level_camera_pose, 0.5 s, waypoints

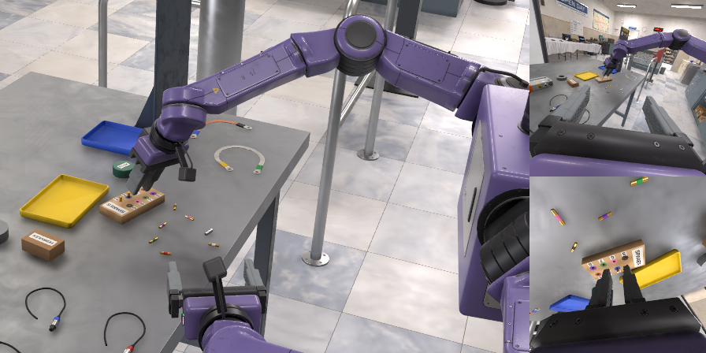R -167 835 1473, -39 89 23, -66 -10 -74, 22. L -13 697 998, -18 7 98, 98 -1 18, 94. Camera 894, 4 48 88, 100 -9 0
R458709618461589523434490426022 L497674500482507598598499518094

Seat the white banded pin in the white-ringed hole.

R473707607441578520421439503022
